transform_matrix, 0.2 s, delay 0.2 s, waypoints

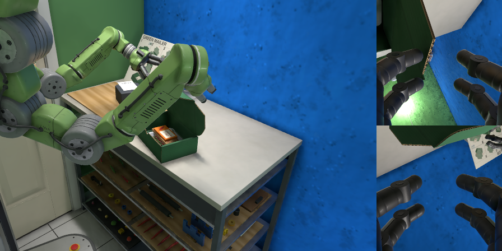R 514 -235 1150, 56 66 -50, -40 74 54, 36, tips 19 -26 146, 18 26 147, -18 26 146, -18 -26 147. L 590 123 1043, 58 -63 -51, 81 39 44, 35, tips 18 26 146, 18 -26 147, -18 -26 146, -18 26 147. Base. Camera 58 -890 1459, 49 72 -49, 85 -53 6
right matrix: -0.727 -0.398 0.559 0.514 0.102 0.744 0.661 -0.235 -0.679 0.537 -0.500 1.150; gripper: 0.036; thumb: 0.019 -0.026 0.146; index: 0.018 0.026 0.147; middle: -0.018 0.026 0.146; ring: -0.018 -0.026 0.147
left matrix: 0.075 0.811 0.580 0.590 0.669 0.391 -0.632 0.123 -0.740 0.435 -0.513 1.043; gripper: 0.035; thumb: 0.018 0.026 0.146; index: 0.018 -0.026 0.147; middle: -0.018 -0.026 0.146; ring: -0.018 0.026 0.147
base: 0.000 0.000 0.000

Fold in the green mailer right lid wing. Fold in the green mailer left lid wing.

right matrix: -0.349 -0.745 0.568 0.521 -0.384 0.667 0.638 -0.240 -0.855 0.004 -0.519 1.140; gripper: 0.035; thumb: 0.019 -0.025 0.147; middle: -0.018 0.027 0.146
left matrix: 0.073 0.811 0.581 0.590 0.668 0.393 -0.632 0.123 -0.741 0.434 -0.513 1.042; index: 0.018 -0.025 0.147
